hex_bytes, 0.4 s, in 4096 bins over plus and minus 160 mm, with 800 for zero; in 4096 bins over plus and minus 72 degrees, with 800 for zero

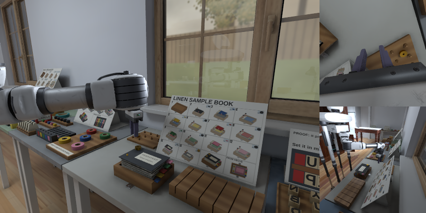R -130 309 811, 0 100 0, -53 -1 85, 33. Base. Camera 392, 0 21 98, 100 1 0

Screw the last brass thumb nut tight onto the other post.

59BB6790B8018015C1B3E800800800
